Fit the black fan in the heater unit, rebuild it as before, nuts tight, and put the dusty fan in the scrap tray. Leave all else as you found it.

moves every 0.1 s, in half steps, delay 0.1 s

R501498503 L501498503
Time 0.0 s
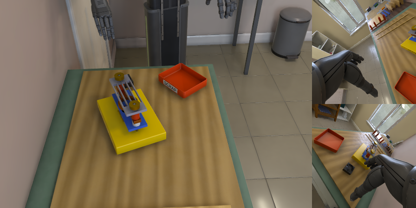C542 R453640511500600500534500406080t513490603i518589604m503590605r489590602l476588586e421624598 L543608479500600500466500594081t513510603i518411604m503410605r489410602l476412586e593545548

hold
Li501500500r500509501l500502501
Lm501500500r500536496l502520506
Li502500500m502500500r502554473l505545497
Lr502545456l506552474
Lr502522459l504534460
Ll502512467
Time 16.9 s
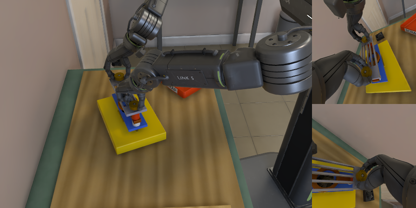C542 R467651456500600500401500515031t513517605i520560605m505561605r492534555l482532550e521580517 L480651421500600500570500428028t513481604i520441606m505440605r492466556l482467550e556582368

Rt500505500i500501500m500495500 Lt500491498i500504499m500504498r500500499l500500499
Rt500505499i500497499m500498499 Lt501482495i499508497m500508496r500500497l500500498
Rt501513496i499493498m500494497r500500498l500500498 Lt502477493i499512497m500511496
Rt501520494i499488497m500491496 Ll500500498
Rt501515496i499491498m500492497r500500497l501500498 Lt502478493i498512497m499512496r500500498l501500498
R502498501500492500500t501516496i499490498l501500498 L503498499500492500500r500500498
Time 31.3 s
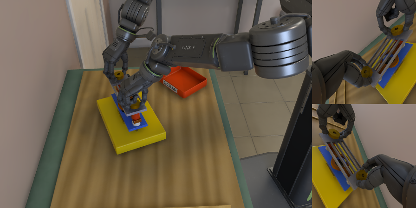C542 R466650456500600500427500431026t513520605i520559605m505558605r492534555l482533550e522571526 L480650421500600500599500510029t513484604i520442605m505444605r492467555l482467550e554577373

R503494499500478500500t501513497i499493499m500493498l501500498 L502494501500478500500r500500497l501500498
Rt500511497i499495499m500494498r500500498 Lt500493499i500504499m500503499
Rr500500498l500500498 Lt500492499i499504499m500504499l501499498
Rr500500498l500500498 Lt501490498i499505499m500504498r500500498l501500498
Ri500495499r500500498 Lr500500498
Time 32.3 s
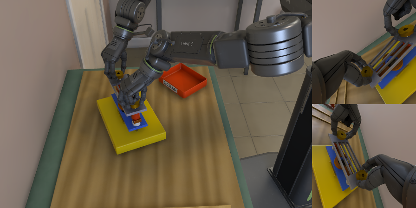C542 R466649456500600500437500422025t512520604i520558605m506557605r492534549l482534544e522573527 L480650421500600500597500524025t512481605i520443606m505444605r492467550l483467545e553577375

R499430506500502500500e504466513 L506432492
R488442523500510500500t501512497e505470516 L512442468500502500500t501487497i499507498m500506498l500499499
R470476552500524500500t502514497i499494499r499501499 L522474428500506500500t501486497i499508498r499499499l500499499
R458524571500536500500t502515496i499493498m499493497l500501500 L528522404500510500500t501485496i499509497
R458566571500544500500t502516496m499492497 L528562398500512500500
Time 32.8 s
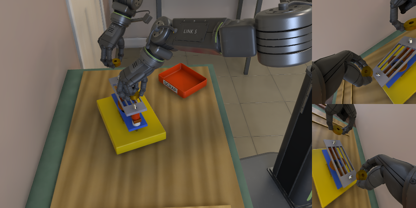C542 R464639460500600500433500425025t513520604i520558605m506557605r492535548l482535543e523566530 L481639416500600500597500523025t513481604i520443606m505445605r492466548l482466544e555570370

R468596555500548500500r500501499e497554492 L524596416500512500500r500499499e529530463
R478616540500548500500m500493498 L519618440501512498500e517562484
R488628525502548501500 L513630464500512500500e504576504
R496636513501546503500 L509636482500510500500
R501628503501540503500 L506628492500508500500
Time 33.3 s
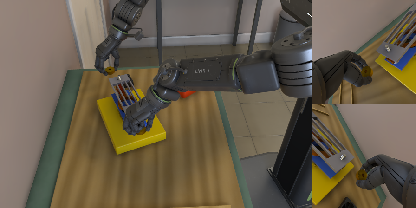C542 R457659472501600500413501452024t513521604i520558605m505557605r492536547l482535543e523577529 L485659400500600501599500514024t513481604i520444605m505445605r492465547l482465543e561579361

R504612500499528502500 L505612498500506500500
R507586499499518502500 L504586502
R506560501 L504558502499502502500
R507536499 L504534502
R504516500
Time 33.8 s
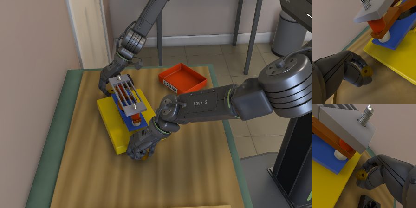C542 R456681472500600500405500470024t513521604i520558605m505557605r492536547l482535543e524593521 L485681399501600501600499509024t513481604i520444605m505445605r492465547l482465543e561594367

Rt500508498i499496499m500496499 Lt500492499i499504499m500503499
R503500499500498500500t500501500i500499500m500499500 L502502501500498500500t501500500i500499500m500500501
Rt500499500i500501500m500501500 Lt500501500i500499500m500499500
Rt500499500i500502500m500502500 Lt500501500i500498500m500498500
Rt500498500i500503500m500503500 Lt500502500i500498500m500497499
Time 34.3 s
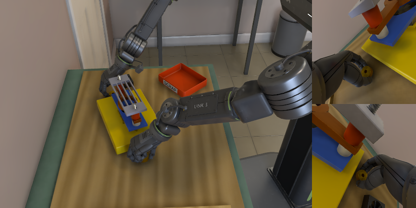C542 R456683472500600500405500470026t513519605i520558605m505558606r492536547l482535543e524595519 L485683399500600500600500510027t513483604i520442605m505444606r492465547l482465543e561596367

Rt500498500i500503500m500503500 L504498502t500502500i500497500m500497500
Rt500492500i500508500m500510500r500499503l500498502 Lt500507500i500492500m500490500r500500502l500500501
Rt500493500i500506500m500510500l500499502 Lt500505500r500501503l500501505
Rt500495500m500510499r500498506l500498504 Lt500503500r500503504
Rm500504500 Lr500501505l500501502
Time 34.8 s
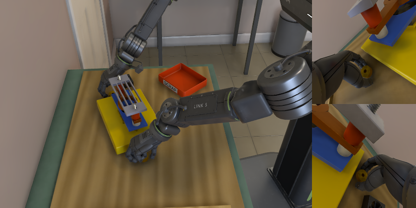C542 R456683472500600500405500470040t513513605i520566605m505566605r492535549l482534544e524595519 L485683399500600500599500510040t513488604i520435605m505435605r492465549l482466544e561596368

R504488500m500499500r500500503 L502488501i500499500l500500501e495488502
R504468500r500500502l500500501e493476505 L502468501r500499503l500500501e495476493
R504442502502496501500t500495500i500506500m500503500r500500502l501500501e489456517 L502438501t500505500i500495500m500495500r500500502e497458483
R504414502502490501500t500489500i500511500m500510500l501500501e488436530 L503410499t500510500i500489500m500490500r500500502l500500501e502442474
R504394500500484500500t500484500i499515500m500515500l500500501e490426538 L504386502500498500500t500515500i500485500m500485500l500500501e504428470
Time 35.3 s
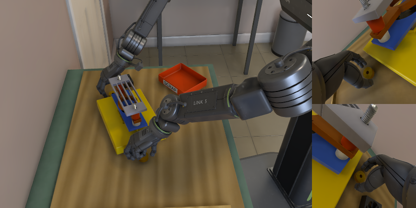C542 R456679472500600500405500469045t513511605i520568605m505569605r492534554l482533548e524591521 L485679399500600500599500510045t513489604i520432605m505432605r492466554l482466548e561593366

R507380495500480500500i499512500m500512500r500500501l500500501e495418538 L502374510t500514500i500488500m500487500e502424474
R513376487500478500500l500500502e497420532 L496374525t500509500i500492500e498426486
R522380473500474500500i500503500e501424525 L491380545500498500500l501501501e486436506
R533396456501474498500e499436511 L484400568i500499500e472448529
R545420437499474497500e497454492 L480428590
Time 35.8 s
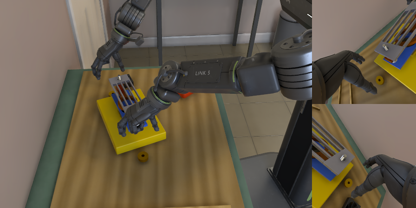C542 R457656470499600500410500456077t513495605i520584605m505584605r492534555l482533550e523575529 L484654402500600500599500512078t513506605i520415605m506416605r492466555l482467549e561577361

R547448432499476497500e497470483 L478456594
R543472436500482500500 L481478582500498500500
R532488453500488500500 L488492556
L496498531
R510498489
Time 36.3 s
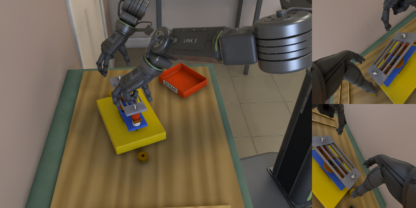C542 R465645457500600500418500443077t513494605i520585605m505584605r492534556l482533550e522568527 L480645419500600500599500513078t513506605i520416605m506416605r492466556l482467550e554573372

hold
hold
hold
R504512500 L503512499
R504526500 L503526499
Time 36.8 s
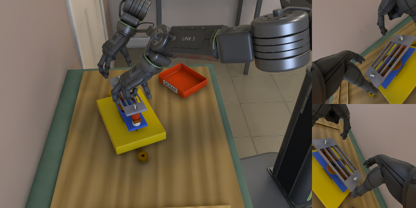C542 R466645456500600500418500442077t513494605i520585605m505584605r492534556l482533550e522568527 L480645421500600500599500513078t513506605i520416605m506416605r492466556l482467550e553573373

R504538500 L504538500
R504542500t500502500i500498500m500497500 L504540500t500498500i500502500m500503500
R504540500t500504500i500496500m500495500 L504538500t500496500i500505500m500505500
R504534500i500496500 L504534500t500496500
R504520502t500503500i500496500m500495500 L504522500t500496500i500504500m500505500
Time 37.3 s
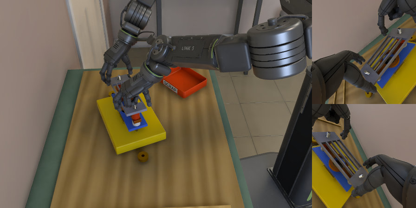C542 R466653456500600500418500442071t513497605i520582606m505581605r492534556l482533550e522572525 L480653421500600500599500513071t513503605i520419606m506419605r492466556l482467550e553578374

Rt500503500i500496500m500495500 L503510499500500500500t500496500i500504500m500505500
R503502499t500504500i500496500m500495500 Lt500496500i500504500m500505500
Ri500496500m500495500 Lt500497500i500504500m500505500
Rt500501500i500501500m500495500 Lt500501500i500499500m500505500
R504498500t500498500m500495500 Lm500505500
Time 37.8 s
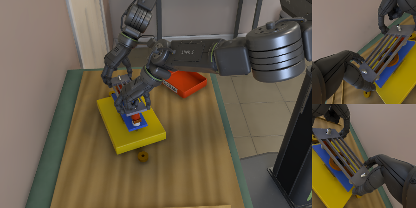C542 R466655456500600500418500442062t513500605i520577605m505574605r492534556l482533550e522574525 L480655421500600500599500513063t513500605i520423605m505426605r492466556l482467550e553580374

Rt500503500i500499500m500499500 Lt500496500i500502500m500501500
Rt500510500i500495500m500497499r500500498l500500499 Lt500489500i500506500m500504499r500500498l500500499
Rt500516500i500492500m500494499l501500498 Lt500484500i499509500m500507499l500500498
Rt500515500i500492500m500492499r500500497 Lt500484500m500508499r500500497l501500498
R503488499t500515500i500491500m500490499l501500498 L504488502t500484500i500509500m500509499l501500498
R503468499t500515500r500500498l500500498e500478500 L504470502r500500498l501499498e497476501
R504448500r500500498l500500498e502466505 L504450500r500500498l500500498e501464494
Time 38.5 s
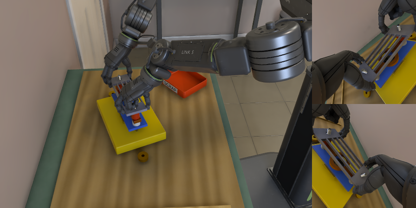C542 R466655456500600500418500442060t513502605i520576605m505573605r492534553l483533548e522574525 L480655421500600500599500513060t513498605i520424605m505427605r492466553l483467548e553580374

R504434500t500516500m500492499r500500498l500500498e503458508 L504436500r500500498l500500498
R513432491 L512432490
R527434473r500500498l500500498 L527432473r500500498l500500498
R548450448 L546448447
R568472422 L566472421
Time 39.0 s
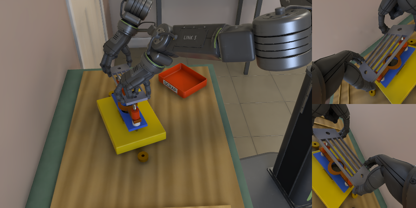C542 R467643455500600500418500442059t513502605i520576605m505572605r492534550l482533545e522566527 L482643420500600500599500513060t514498605i520424605m505428605r492466550l482467545e555571371

R583492405t499516500r500501498l500501499e493494443 L581492404t499483500r500499498l500499499
R589502397 L589504397e581494409
R592506396 L591508398e587490416
R591506398 L591508398
R592514401 L590514400
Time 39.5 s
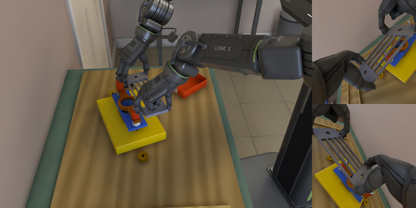C542 R483640436500600500418500442060t513502605i520576605m505572605r492535548l482534544e521564516 L496640400499600500599501513060t513498605i520424605m506428605r492466548l482466543e569568352

R588522403r499501499l500501499 L589522402r499499499l500499499
R584540408e508536408 L585542406
R576560415 L578564416
R563584431 L563586431
R547606450 L547606450
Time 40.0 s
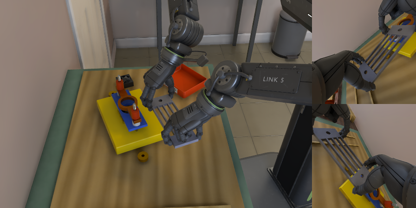C542 R500646414500600501418500443060t513502605i520576605m505572605r491535547l482535543e521570497 L514646379499600500599500513060t513498605i520424605m505428605r491465547l482465543e590571338

R530620470e524604461 L530620470
R517628488 L518628487e479562514
R508624497 L508624497500502500500
R504610502 L504610502
R503588504e530574490 L503586504
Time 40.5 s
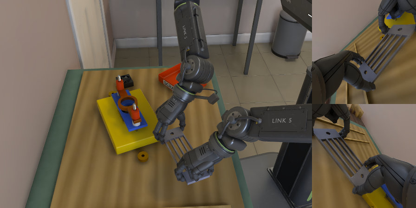C542 R506671407500600501418501443060t513502605i520576605m505572605r491535547l482535543e526590487 L520671372500600500599500513060t513498605i520424605m505428605r491465547l482465543e592583338

R503560504e524560496 L503558504
R503536504 L503534504
hold
Rt499508500i500496500m500496499 Lt500492500i500504500m500504499
Rt500501500i501500500m500500501 Lt500499500i500499500m500500501
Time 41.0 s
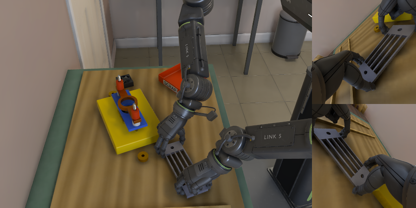C542 R506684407500600500418500442060t513502605i520576605m505572605r491535547l482535543e530601486 L520684372500600500599500513060t513499605i520424605m505428605r491465547l482465543e590590341

R501502503500498500500t500499500i500501500m500501500 L501502503501498498500t500501500m500499500
Rt500499500i500502500m500502501 Lt500501500i500498500m500498501
Rt500499500i500503500m500503500 Lt500501500i500498500m500497500
Rt500498500i500503500m500504500 Lt500502500i500497500m500496501
Rt500493500i500506500m501513501r500500502l500499502 Lt500506500i500493500m501487501r500500502l500501503
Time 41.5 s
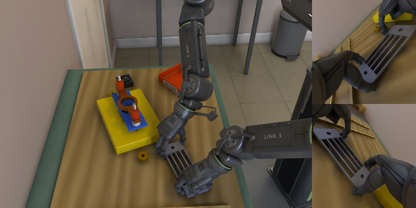C542 R506684407499600500419499442064t513499604i520578605m504573605r491535547l482535543e530602486 L520684372500600501599500514064t512501604i520422605m505427604r491465547l482465543e589591341

Rt499493499m501515500r500499503l501498503 Lt500507500i500494500m501485501r500501503
R498502504t500496499m502516500r501497504l501498505 Lt500504500m501483500r500501507l501502505
R498500504t500501500m501511499r500499505l500500503 L500500500t500499500m500486499l500501502
R498480504t500502501r500500504l500500502 L500480500
R498452504t500505501i500496501m500499501r500501504l500500503 L502452501t500496500i500504500m500501500r500500503l500500503
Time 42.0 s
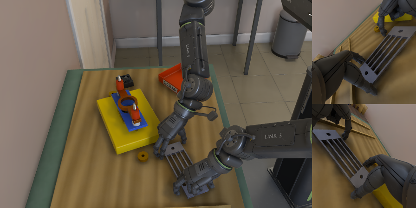C542 R506684407499600500419499442080t513493604i520584605m506588604r492533551l482533547e531602486 L520684372500600501599500514081t512508604i520416605m506413605r491466553l482467547e589591341

R500414504t500510500i500491500m500488501 L502414501t500491500i500509500m500513501l501500503
R502384505t500512500i500488500m500486501e467428522 L503384504t500490500i500513500m500514501e520432479
R497366510t500510499i500490499m500488500e466414528 L497366510t500491500i500513500m500513500e519424480
R488362519t500511500i500489500m500488500e468410533 L488362519i500512500m500512500e513426488
R471370537t500506500i500495500m500488500e471414550 L471372539t500498499i500505500m500512500e489436504
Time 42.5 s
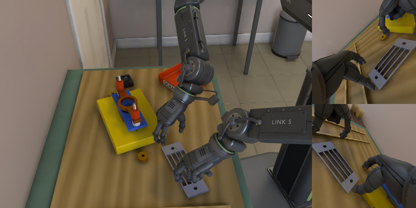C542 R506667407499600500419499442057t513505605i520572605m506577605r492534555l482533550e525591490 L520667372500600501599500514059t513497605i520428605m505423605r491466556l482467550e593580337

R453386559501500498500t500506500i500495500m500489500e475424568 L454386557t500498498i500505500m500510500e458444517
R433414581t500504500i500497500m500495500e480436581 L435414581498502499500t500493499m500505500
R421442597i500497500m500497500 L421442597t500498500i500502500m500501500
R413470607t500504500i500497500m500497500 L413470607t500493500i500504500m500503500r500500498l500500499
R410488609t500501500i500499500m500499500 L410488609t500496500i500501500m500501500r500500499l500500501
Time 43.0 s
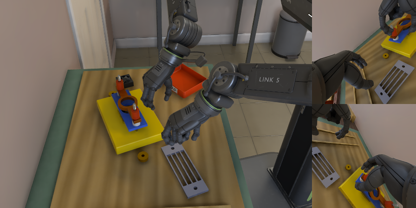C542 R496645419500600500419500442038t513514605i520564605m506565605r492534555l482533550e520576505 L510645384500600500599500513042t513490604i520436605m505435605r491466556l482467550e584570341

R409498611t500504500i500498500m500498500e502490581 L412498610t500495500i500499500m500501500e390508586
R409502611t499500500i501500500m500501500e505492574 L412500610t500495500i500501500m500503500l501500500e395510595
R412502608e508492564 L412502608t500498500i500499500m500500501r500500501e406512599
R417502604i500501500e508498555 L417502604m500499500e417516604
R430502586t500499500e508502542 L429502588t500501500m500499500
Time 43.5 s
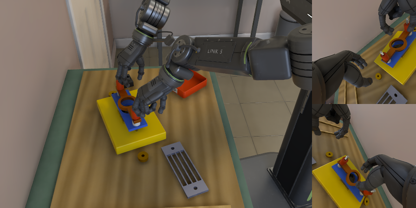C542 R477644443500600500419500442034t512516605i520563605m506563605r492534555l482533550e521573523 L491644407501600500599499513034t513484604i520438605m505438605r491466555l482467550e562571359

R447500565e506500528 L446502567
R470498538 L470502538
R487498516
hold
hold
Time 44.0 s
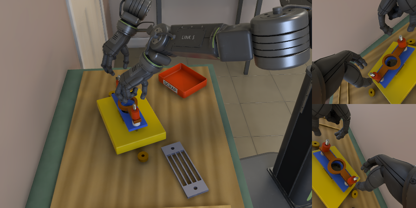C542 R466644456500600500419500442036t512515605i520563605m506564605r492534555l482533550e523573529 L480644421501600500599499513036t513485604i520437605m505437605r491466556l483467550e553573373

L503498499
hold
R503508499 L502508501
R504524500 L503526499
R505544498 L503544499
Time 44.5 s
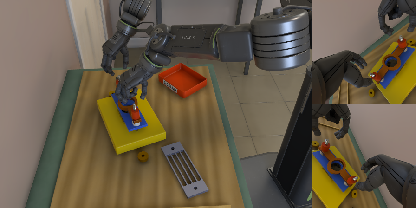C542 R466645456500600500419500442036t512515605i520563605m506564605r492534555l482533550e523573529 L480645421500600500599500513036t513485604i520437605m505437605r491466556l483467550e553573373

R504558500 L503558499
R503560499t500505500i500495500m500495500 L503558499t500495500i500505500m500505500
R504554500 L504552500
R504538500t500505500m500495500 L504538500t500495500i500505500m500505500
Rt500505500i500495500m500495500 Lt500496500i500505500m500505500
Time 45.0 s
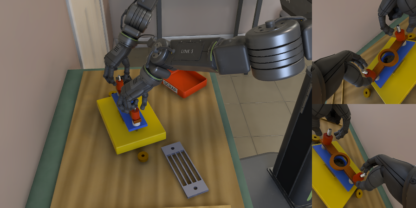C542 R466656456501600500419501442029t512518605i520560605m506560605r492534555l482533550e523580527 L480656421500600500599500513029t513482604i520440605m505440605r491466556l483467550e553580375

Rt500504500i500495500m500495500 Lt500496500i500505500m500505500
Rt500504500i500495500m500495500 L503500499t500496500i500505500m500505500
R503498499t500504500i500495500m500494500 Lt500496500i500505500m500505500l500500501
Rt500502500i500499500m500499500 Lt500501500i500501500m500505500
Rt501504499i500498500m500498499 Lt500496499i500502499m500502499
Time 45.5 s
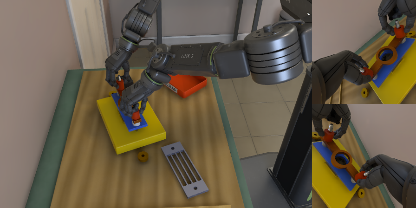C542 R466658456500600500419500442018t512523605i520554606m506554606r492534555l482533550e523581526 L480658421500600500599500513019t513478605i520446606m505447606r491466556l483467550e553582375

Rt501509497i499497498m499496497r500500498l501500498 Lt501491498i499504499m500503498r500500498l500500498
Rt501513496i499494498m499494497 Lt501489497i499505498m500503497
Rt501512497r500500497 Lt501492498i499504499m500503498r500500497
R503496499i499493499l500500498 L503496499t500491498i499505499m500505499l501500498
R503480499t501511497i499493498r500500498 L503480499r500500498
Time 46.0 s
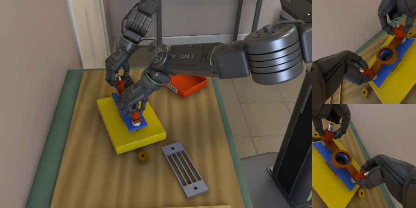C542 R466658456500600500419500442016t513525604i520554605m505553605r492534553l483533548e523581526 L480658421500600500599500513017t513476604i520446605m506447605r491466553l482467548e553582375

R503462499r500500498l500500498e498476504 L503462499r500500498l501500498
R504444500e498466508 L503444499t501491498i499506498m499505498r500500498l500500498e499464493
R504436500t500508498i499496499m500496499r500500498l501501498e498466508 L504436500t501490497r500500498
R504432500r500500498e501464512 L503432499r500500498l500500498
R504432500r500500498l500500498e500466509 L503432499t501489497r500500498
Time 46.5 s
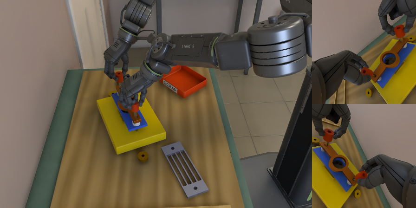C542 R466649456500600500419500442017t512524604i520554605m505553605r492534550l482534545e523576528 L480649421500600500599500513017t512476604i520447605m505448605r492466551l482467546e553577374

R505430507500502500500r500501498l500500498 L502430492r500499498l500499498
R514432516500504500500 L501430480r500499498
R533452546500508500500 L501452445
R551478577500512500500 L499480408500502500500e530486453
R564512597500516500500t501509497i499494498r499501499l500501500 L497512385t501488497m500505498r500499499l500499499
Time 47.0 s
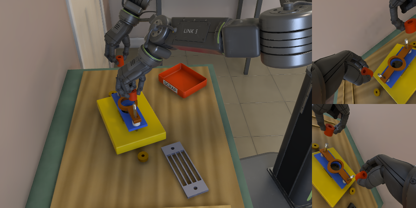C542 R469637460500600500417500444017t512524604i520554605m505554605r492535548l482534543e524569534 L480637416500600500599500513017t512476604i520447605m505448605r492465548l482466543e555569369

R568538601500520500500t501511497m500495498 L496536377i499506498
R563566594501522498500i499493498e538530572 L495564388500502500500e520522470
R554588580501522498500r500501499e530540553 L497586403r500499499e519546480
R539610560501522498500e517552524 L498606428499502502500
R530622539501522498500 L500620451499502502500
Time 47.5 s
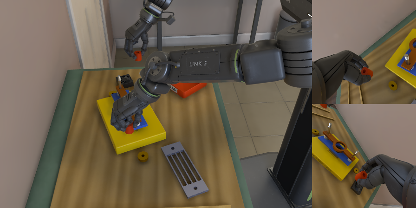C542 R482648479500600500410500457016t512524604i519554605m505553605r491536547l482535543e533573552 L478648393500600500599500511016t512476604i520447605m505448605r492464547l482465543e561572360

R518628522500520500500 L500628473
R511626510500518500500 L503628490500502500500
R505612503500514500500 L504614497
R504592500e495554466 L504592502
R504564500e495538473 L504564502
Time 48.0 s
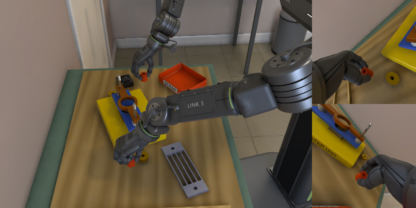C542 R485674483501600500405501469016t512524604i519554605m505553605r491536547l482535543e533588550 L477674388501600500600499510016t512476604i520447605m505448605r492464547l482465542e561589364

R504540500e496524480 L504542502
R502520501 L504522502
R503508499t500509498i500495499m500496499 Lt501491498i499505499m500504498
Rt500503500i500498500m500499500 Lt500497499i500502499m500501499
Rt500499500i500501500m500501500 Lt500501500i500499500m500499500
